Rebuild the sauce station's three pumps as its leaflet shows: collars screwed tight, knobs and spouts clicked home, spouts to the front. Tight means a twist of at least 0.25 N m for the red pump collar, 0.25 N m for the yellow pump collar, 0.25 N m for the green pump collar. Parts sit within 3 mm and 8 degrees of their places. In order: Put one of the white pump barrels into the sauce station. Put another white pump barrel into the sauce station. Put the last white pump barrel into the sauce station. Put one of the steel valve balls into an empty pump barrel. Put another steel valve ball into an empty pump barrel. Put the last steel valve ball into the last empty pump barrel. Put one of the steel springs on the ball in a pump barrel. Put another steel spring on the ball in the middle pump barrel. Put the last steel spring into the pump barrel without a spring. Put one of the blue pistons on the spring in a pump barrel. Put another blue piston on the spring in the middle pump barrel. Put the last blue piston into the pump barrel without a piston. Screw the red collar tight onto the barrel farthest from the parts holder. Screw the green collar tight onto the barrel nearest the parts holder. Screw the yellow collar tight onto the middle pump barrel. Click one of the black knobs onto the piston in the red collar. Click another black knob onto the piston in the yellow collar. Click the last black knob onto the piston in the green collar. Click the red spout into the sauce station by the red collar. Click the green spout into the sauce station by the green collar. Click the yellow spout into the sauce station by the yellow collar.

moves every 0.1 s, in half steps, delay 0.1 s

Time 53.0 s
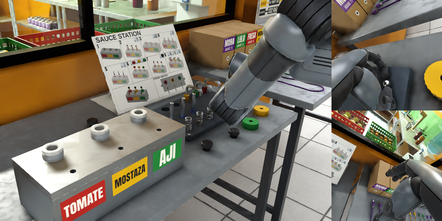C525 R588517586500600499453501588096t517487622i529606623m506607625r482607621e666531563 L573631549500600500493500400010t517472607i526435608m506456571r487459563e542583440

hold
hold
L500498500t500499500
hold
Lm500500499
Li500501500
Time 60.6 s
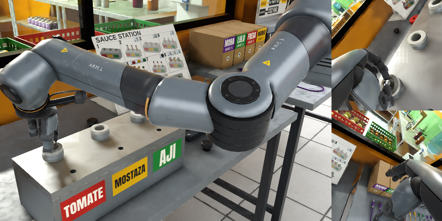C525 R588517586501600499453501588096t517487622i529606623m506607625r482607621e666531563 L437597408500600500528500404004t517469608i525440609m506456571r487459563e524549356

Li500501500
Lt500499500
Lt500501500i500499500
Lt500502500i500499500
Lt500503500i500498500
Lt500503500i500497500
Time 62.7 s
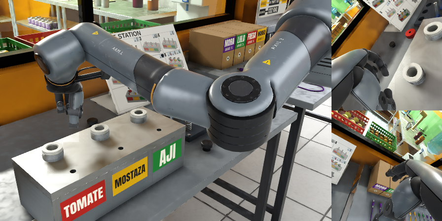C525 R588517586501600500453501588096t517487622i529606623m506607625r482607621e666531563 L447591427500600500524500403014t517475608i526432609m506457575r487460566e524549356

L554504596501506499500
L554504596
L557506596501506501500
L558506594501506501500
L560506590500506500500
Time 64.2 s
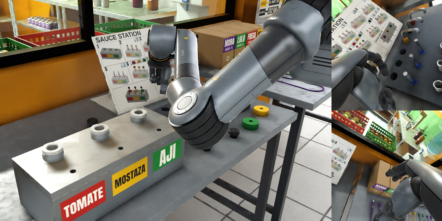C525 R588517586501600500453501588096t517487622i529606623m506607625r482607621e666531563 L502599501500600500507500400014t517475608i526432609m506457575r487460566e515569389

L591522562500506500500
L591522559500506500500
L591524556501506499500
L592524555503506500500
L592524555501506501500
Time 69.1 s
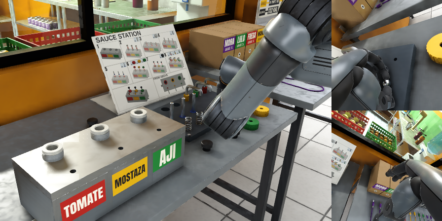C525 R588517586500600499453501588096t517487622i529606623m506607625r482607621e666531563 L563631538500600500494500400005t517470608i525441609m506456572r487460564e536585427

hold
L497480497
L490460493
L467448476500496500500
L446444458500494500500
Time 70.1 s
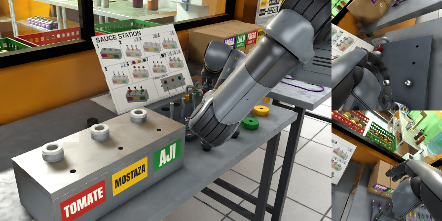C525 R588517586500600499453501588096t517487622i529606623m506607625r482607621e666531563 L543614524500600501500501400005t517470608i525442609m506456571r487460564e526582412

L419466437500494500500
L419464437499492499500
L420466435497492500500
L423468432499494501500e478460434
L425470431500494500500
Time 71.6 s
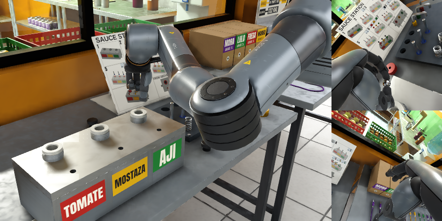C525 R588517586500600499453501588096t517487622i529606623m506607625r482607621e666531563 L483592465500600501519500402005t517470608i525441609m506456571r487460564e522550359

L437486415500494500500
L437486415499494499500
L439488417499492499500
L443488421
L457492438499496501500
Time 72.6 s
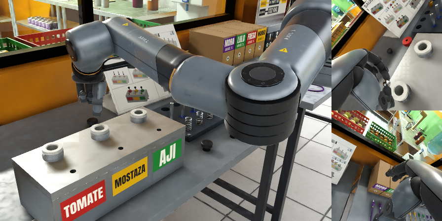C525 R588517586500600499453501588096t517487622i529606623m506607625r482607621e666531563 L459587432500600500528500404005t517470608i525442609m506456571r487460564e530542349

hold
L500512500
L500524500
L501534499
L501538499
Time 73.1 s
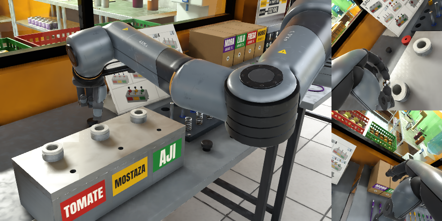C525 R588517586500600499453501588096t517487622i529606623m506607625r482607621e666531563 L459590433500600500528500404005t517470608i525442609m506456571r487460564e530543350

L501534499
L500524500
L500512500
hold
hold
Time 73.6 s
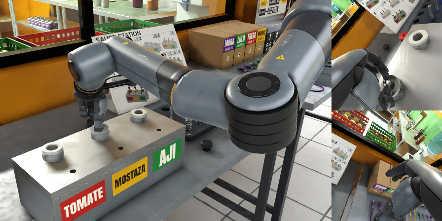C525 R588517586501600499453501588096t517487622i529606623m506607625r482607621e666531563 L459597432500600500528500404005t517470608i525442609m506456571r487460564e530546350

hold
hold
hold
L501498499
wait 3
Lt500499500
Lt500501500i500501500
Li500499500
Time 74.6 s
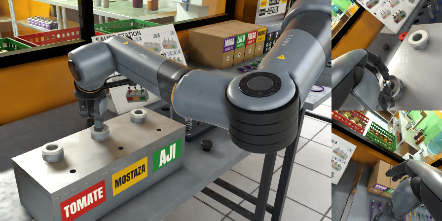C525 R588517586501600499453501588096t517487622i529606623m506607625r482607621e666531563 L459597432500600500528500404005t517470608i525442609m506456571r487460564e531545350

Lt500502500i500498500
Lt500502500i500497500
Lt500504500i500495500
Lt500505501i501492500m500500502r500500502
Lt501503500m500500503
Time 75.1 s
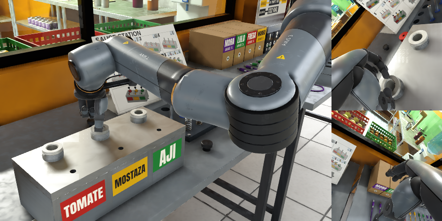C525 R588517586500600499453501588096t517487622i529606623m506607625r482607621e666531563 L459597432500600500528500404010t517474608i525437609m506456571r487460564e531545350

Lm500500503r500500502
hold
Lm500500501r500500501
L500498500
L504490504
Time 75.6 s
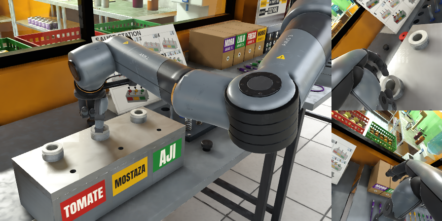C525 R588517586500600499453501588096t517487622i529606623m506607625r482607621e666531563 L459597432500600500528500404015t518476608i526432609m506457574r487460566e531545350

L509476511500502500500
L523472531500504500500
L541476561500506500500
L556488580499506499500
L561498589500508500500
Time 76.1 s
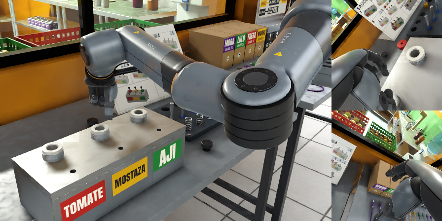C525 R588517586501600500453501588096t517487622i529606623m506607625r482607621e666531563 L466591442500600500525500403015t518476608i526432609m506457574r487460566e529544351

L563504590500508500500
L563506590500508500500
L564506589503508500500
L565508587503508500500
L567510586500508500500
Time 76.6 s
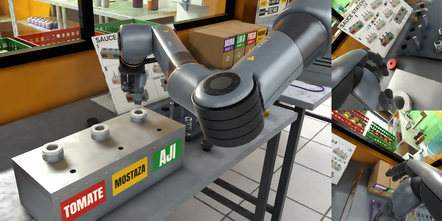C525 R588517586501600500453501588096t517487622i529606623m506607625r482607621e666531563 L483593466500600500517500402015t518476608i526432609m506457574r487460566e521549359

L568512585500508500500
L571514582503508500500
L574518579503508500500
L577520576500508500500
L577522573500508500500
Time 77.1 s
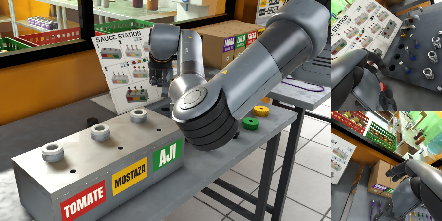C525 R588517586501600500453501588096t517487622i529606623m506607625r482607621e666531563 L500596486500600500511500401015t518476608i526432609m506457574r487460566e516560375

L580524570503508500500
L581528569503508500500
L582528565500508500500
L582530562500508500500
L584532563501508499500
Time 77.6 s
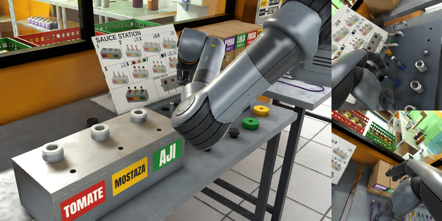C525 R588517586501600500453501588096t517487622i529606623m506607625r482607621e666531563 L522603505500600499503499400015t518476608i526432609m506457574r487460566e516572393

L585532562501508499500
L584532560501508501500
L581530558501506501500
L570526549501506499500
L551520537
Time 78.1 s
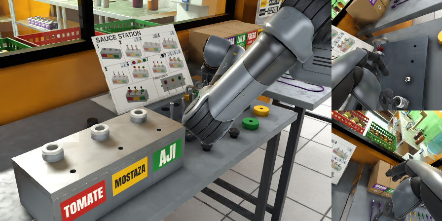C525 R588517586501600500453501588096t517487622i529606623m506607625r482607621e666531563 L547612523500600499495499400015t518476608i526432609m506457574r487460566e523580412

L530512521500504500500
hold
hold
hold
hold
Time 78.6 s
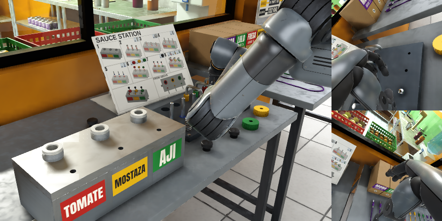C525 R588517586501600500453501588096t517487622i529606623m506607625r482607621e666531563 L552614527500600499493499400015t518476608i526432609m506457574r487460566e526581418

L500514500
L500528500503498500500
L500544500
L500552500
L501554499
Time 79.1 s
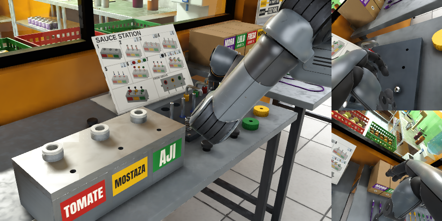C525 R588517586500600499453501588096t517487622i529606623m506607625r482607621e666531563 L552621527500600500494500400015t518476608i526432609m506457574r487460566e527582416

L500548497
L499538499
L500526500
L500514500
hold
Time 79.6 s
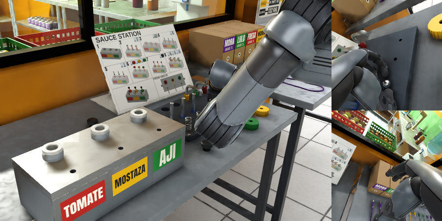C525 R588517586500600499453501588096t517487622i529606623m506607625r482607621e666531563 L552631527500600501494501400015t518476608i526432609m506457574r487460566e530584415

hold
Lt499500500
Lt500497500i500502500
L500502500t500495500i500505500
L500498500
Li500499500
L499498501
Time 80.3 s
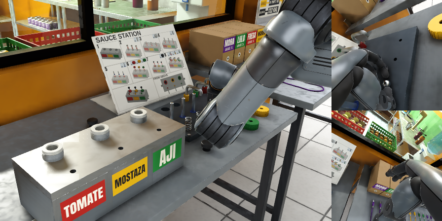C525 R588517586500600499453501588096t517487622i529606623m506607625r482607621e666531563 L552631527500600501494501400009t518472607i525437609m506457574r487460566e530584415

Lt499498500
hold
Lt500498500
Lt500498500
Lt500498500
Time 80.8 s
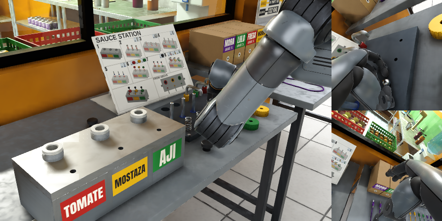C525 R588517586500600499453501588096t517487622i529606623m506607625r482607621e666531563 L552631528500600501494501400008t517469607i526433609m506457574r487460566e530584415

hold
Lt500499500
hold
hold
Lt500504500
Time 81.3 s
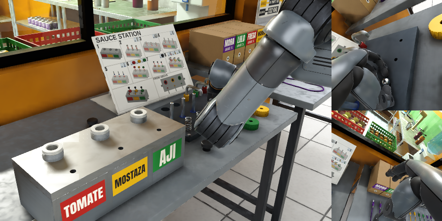C525 R588517586500600499453501588096t517487622i529606623m506607625r482607621e666531563 L552631528500600501494501400006t517467608i526433609m506457574r487460566e530584415

Lt501502500i500502500m500500499r500500499
Lt500499500i499504500m500500501r500500501
Li499505500
Li500505500r500500501
Lt500498500i500505500
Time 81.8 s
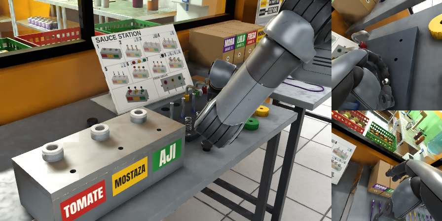C525 R588517586500600499453501588096t517487622i529606623m506607625r482607621e666531563 L552631528500600501494501400004t517468608i525437609m506457575r487460567e530584415

Lt500499500i500500501
Lt500502499i500501499m500500499r500500499
Lm500500498r500500498
Lt501500499i500503499m500500497r500500497
Lm500500497
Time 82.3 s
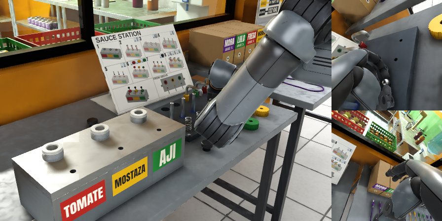C525 R588517586500600499453501588096t517487622i529606623m506607625r482607621e666531563 L552631528500600501494501400005t517469607i525439608m506457574r487460566e530584415

L501498499r500500498
Lt500499500
Lm500500499
hold
Lt500498500
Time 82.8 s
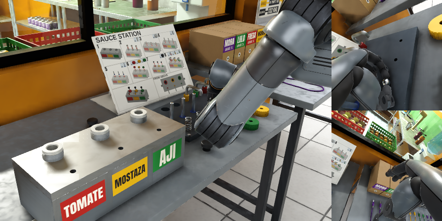C525 R588517586500600499453501588096t517487622i529606623m506607625r482607621e666531563 L552631528500600501494501400004t517469607i525440609m506456571r487460563e530584415

hold
hold
L499478499
L494456494500502500500
L479434479500506500500
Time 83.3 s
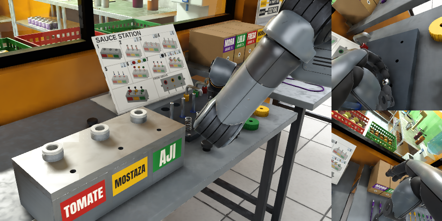C525 R588517586500600499453501588096t517487622i529606623m506607625r482607621e666531563 L552628527500600501494501400004t517468608i525440609m506456571r487460563e530584415

L463420463500508500500
L453416454500510500500
L447420445499510499500
L442426439497510500500
L439432437499510501500
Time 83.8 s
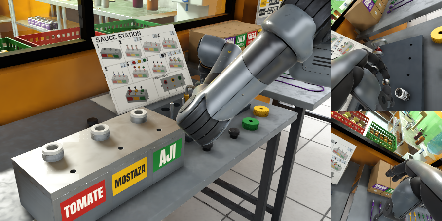C525 R588517586500600499453501588096t517487622i529606623m506607625r482607621e666531563 L541607516500600501486501401004t517468608i525440609m506456571r487460563e520577407

L433442434500510500500
L430452428499510499500
L426460424497512500500
L425468423497512500500
L425476423499510499500
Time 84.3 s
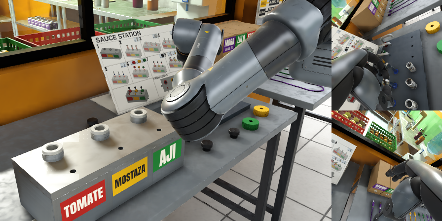C525 R588517586500600499453501588096t517487622i529606623m506607625r482607621e666531563 L522594497500600501476500403004t517468608i525440609m506456571r487460563e511563388

L423482421499510499500
L422484420500510500500
L422486420500510500500
L420488421497510500500
L422490423497510500500
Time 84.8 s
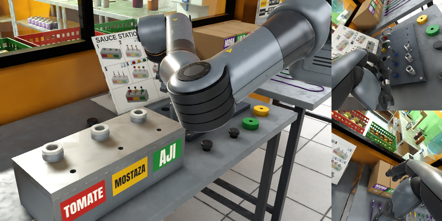C525 R588517586500600499453501588096t517487622i529606623m506607625r482607621e666531563 L502589476500600501468501405004t517468608i525440609m506456571r487460563e513548368

L423490424499510499500
L429490427499508499500
L445492442499506499500
L462496462499504501500
L482498482499502501500
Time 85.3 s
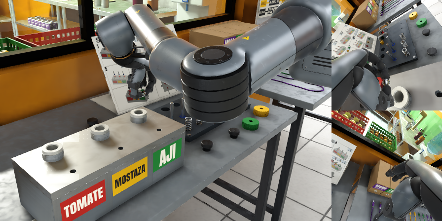C525 R588517586500600499453501588096t517487622i529606623m506607625r482607621e666531563 L484587458500600500461501408004t517468608i525440609m506456571r487460563e516540360

hold
hold
L500500500
L499502499
L499512499
L500524497
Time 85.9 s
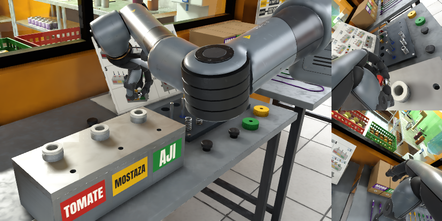C525 R588517586500600499453501588096t517487622i529606623m506607625r482607621e666531563 L482587456500600500460500408004t517468608i525440609m506456571r487460563e516539360

L500532497
L500536497
L500532497
L500524497
L500512500
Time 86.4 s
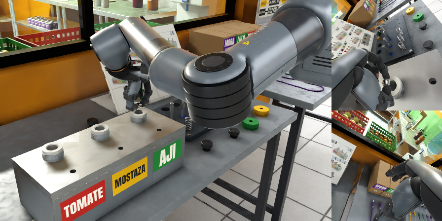C525 R588517586501600499453501588096t517487622i529606623m506607625r482607621e666531563 L482595456500600500460500408004t517468608i525440609m506456571r487460563e517542360

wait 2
L500500500
hold
Lt500499500i500501500
L500498500t500501500i500499500
Lt500502500i500498500
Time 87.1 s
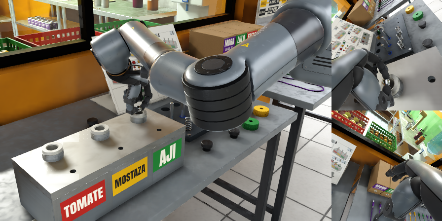C525 R588517586501600499453501588096t517487622i529606623m506607625r482607621e666531563 L482597456500600500460500408004t517468608i525440609m506456571r487460563e517543360

Lt500503500i500498500
Lt500503500i500497500
Lt500508501i501492500m500500502r500500502
Lt500511500i501487500m500500503
Lt500515504i501484504r500500503
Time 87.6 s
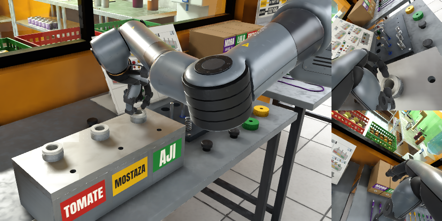C525 R588517586500600499453501588096t517487622i529606623m506607625r482607621e666531563 L482597456500600500460500408013t517475608i526433609m506457572r487460564e517543360

Lt500514507i501485508m500500502
hold
Lt500506504
hold
hold
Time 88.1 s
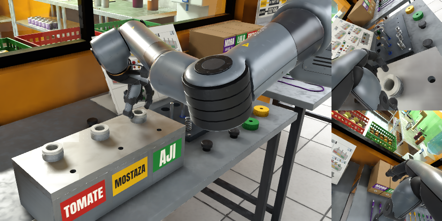C525 R588517586500600499453501588096t517487622i529606623m506607625r482607621e666531563 L482597456500600500460500408039t517491615i527416617m506457574r487460567e517543360

L500498500
L500488500
L500476500
L500464500
L503456500
L500460500
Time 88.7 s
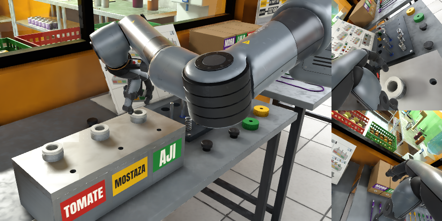C525 R588517586501600499453501588096t517487622i529606623m506607625r482607621e666531563 L482592456500600500460500408039t517492616i527416617m506457574r487460567e517541360

L500472500
L500486500
hold
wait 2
Lt500502502i500497503m500500505
Lt500508506i501490507m500498521
